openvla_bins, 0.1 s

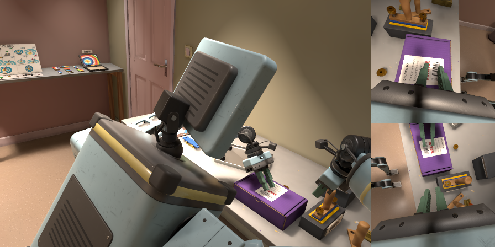R 407 207 798, -13 68 72, 78 -38 50, 14. L 313 236 991, 35 92 -19, -83 21 -51, 23. Base. Camera 700, 5 -91 -40

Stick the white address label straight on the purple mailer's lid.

128 128 128 128 126 127 125 118 114 134 128 128 128 146 128 128 128
